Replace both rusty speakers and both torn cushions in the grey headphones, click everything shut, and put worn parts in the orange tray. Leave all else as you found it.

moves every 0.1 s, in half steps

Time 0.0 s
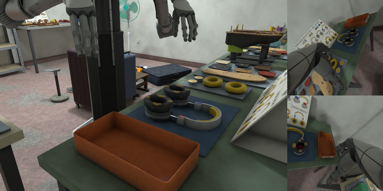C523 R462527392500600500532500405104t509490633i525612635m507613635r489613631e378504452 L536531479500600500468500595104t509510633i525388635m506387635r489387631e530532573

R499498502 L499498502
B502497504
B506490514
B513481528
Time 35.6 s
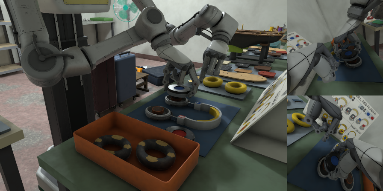C523 R527564410500600500579500439071t511506634i526594635m507594635r489547560e429539393 L548559423472594482518524595000t523452587i518448635m507453581r489456571e528538526

R525496416t502523498 L508482568518454488500
R528506409t502522499 L510484569518454488500
R526516420t502522499e502476467 L510484568518454488500
R516532445t502522499i498489500e497488480 L510482568518452488500
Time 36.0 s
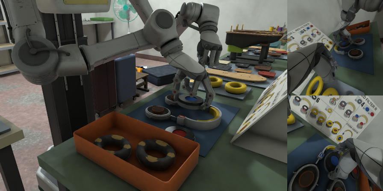C523 R533567393499600500579501439071t511506634i526594635m507594635r489547560e429534386 L551555438486598487486511598000t523452587i518448635m507453581r489456571e521542540

R505542476t502523499e492502500 L510482568518452488500
R497540497t502523499e492508508 L510484568518454490500
R497528503t502520499i499490500m500490499 L511484563518456490500
R498514500t501509500i500495500m500496500 L510488551516464490500
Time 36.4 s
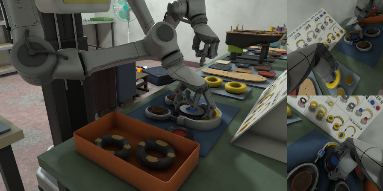C523 R534574391500600500579500439071t511506634i526594636m507594635r489547560e428535386 L554552452497600495454503589000t523452587i518448635m507453581r489456571e514545545

Rt500499500i501500500m500500501 L507492537513474493500e489508496
Ri500501500m500501500 L503496520509486496500
Rm500502500 L499498506
Rt500501500i499502500 L498498500
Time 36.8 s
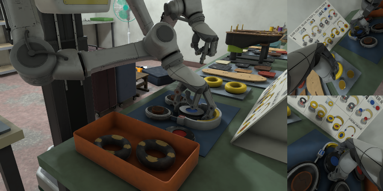C523 R534574391500600500579500439075t511503634i526595636m507594635r489547560e428535386 L555551456500600500447500585000t523452587i518448635m507453581r489456571e512546545

Rt500499500i500503500m500504500
Rt499497500i500505500m500508500r500499502
Rt499497500m500509500r500498505
Rt500498500m500509500r500499506
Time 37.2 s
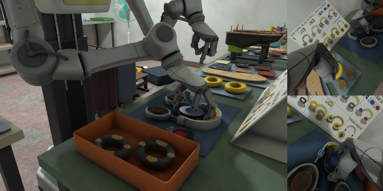C523 R534574391500600500579500439083t510500634i526600636m507599635r489545564e428535386 L555551456500600500447500585000t523452587i518448635m507453581r489456571e512546545

Rt500501500r500499506 L498500499
Rt500501500m500505501r500499505
Rr500498504
Rr500499503
hold
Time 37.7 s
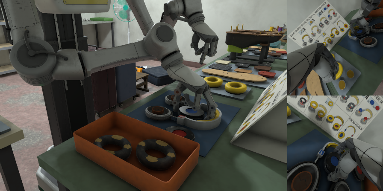C523 R534574391500600500579500439084t510501634i526600636m507601635r489544570e428535386 L555552456500600500447500585000t523452587i518448635m507453581r489456571e512546545

Lt500500501i500499500
Lt499500512i499488503m500500506
Lt495510534i500468505m499492528
Lt490536545i502452502m499465548
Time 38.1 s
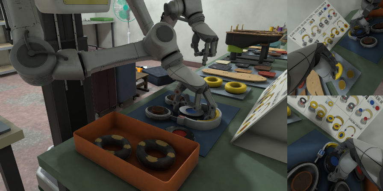C523 R534574391500600500579500439084t510501634i526600636m507601635r489544571e428535386 L555552456500600500447500585001t520456610i518426639m505451599r489456571e512546545

Lt488555533i507456498m500442546
Rm500503500 Lt491547513i505472496m501449525
Lt496524500i503487497
Lt499508499i502495499m501485500
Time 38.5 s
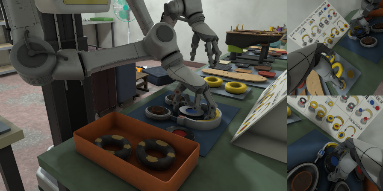C523 R534574391500600500579500439083t510501634i526600636m507601635r489544571e428535386 L555552456500600500447500585099t509507634i524389635m506395635r489456571e512546545

Lt499504499
Li502499500
R498496500 L492500502t501496500i501502500m500505499
R498484500 L479502507500498498500t501492501i500506501m500510500
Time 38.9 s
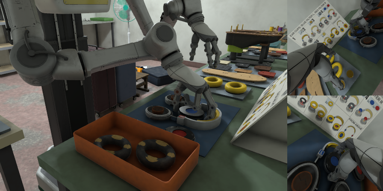C523 R534574391500600500579500439084t510501634i526600636m507603636r489544571e427535386 L554552456500600500447500585100t509507634i525391636m507391635r489456571e512546545

R496468499m500502500 L468512512t502490501i500509500m500511500
R490452500m500499500 L468532512t502490500i500506499m500510500
R472450505t500503500i500498500m500498500 L478546509t502490500m500510500
R440468506t501506500i500495500m500494500 L491542504t502490500i500504499m500511500
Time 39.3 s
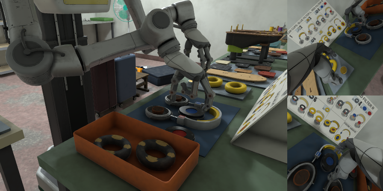C523 R530565392500600500579500439082t511503634i526599636m507602636r489544571e427534384 L549559458500600500446500584076t511494634i525400636m507404635r489456571e505549549

R417488505t501509500i500491500m500491500e433510485 L496530501t502490500i500507500m500511500
R409498505t502511500i500490500m500489500e425510487 L498514500t502490500i500509500m500511500
R417500505t502511500i500489500m500489500e432508491 L498504500t502490500i500510500m500506500
R437500505t502511500i500489500m500489500e450506496 Lt501492500i500510500m500505500
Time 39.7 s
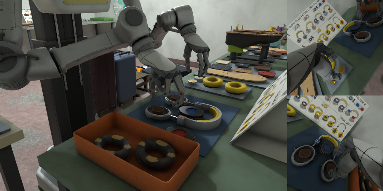C523 R512564393501600500579499439057t513515634i526586636m507589636r489544571e411536382 L549562458500600500446500584053t513482634i525411636m507416635r489456571e503549551

R462500505t502510501i500489500m500489500e470502497 Lt500498500i500510500m500504500
R482500502t500503501i500495500m500495500 Lt500498500i500505500
Rt500502500i500497500m500495500 Lt500501500i500501500m500501500
Ri500498500m500499500 Lt500494499i500503499m500503499r500500499
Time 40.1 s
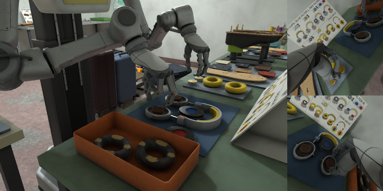C523 R509564393500600500579500439042t514521634i526579636m507581636r489544571e407537382 L549562458500600500446500584046t514480634i525418636m507419635r489456571e503549551

Rt500507498i499495499m500496499r500500499 Lt500499500i500502500m500501500r500501500
Rt500502500i500499500m500498500r500500501 Lt500495499i500504499m500503499
Rt500505499i500498499m500496499r500500499 Lt500501500i501500500m500499500r500500501
R497498503t500499500i500502500m500499500r500500501
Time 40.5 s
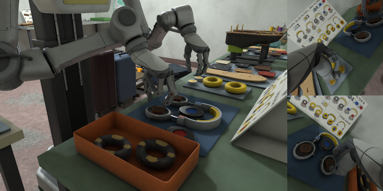C523 R509564393500600500579500439034t515526634i526575635m507577635r489544571e407537382 L549562458500600500446500584040t514477633i526421635m507421635r489457571e503549551

Rt500499500 Lm500498501
R499498502
hold
hold
R498512500500502500500 L499512502
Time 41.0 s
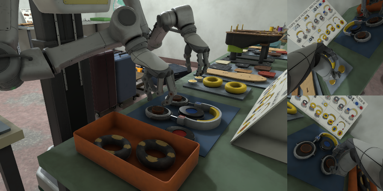C523 R508564393500600500579500439037t514524634i525577635m507577635r489544572e407537382 L549562458500600500446500584042t514478634i526420635m507420636r489457572e503549551

R498524500 L497524503
R498526500 L496532501
R498522500 L498536500500502500500t500499501i499501501m500502500
R498518500 L498532500t501496501i499504501m500505500
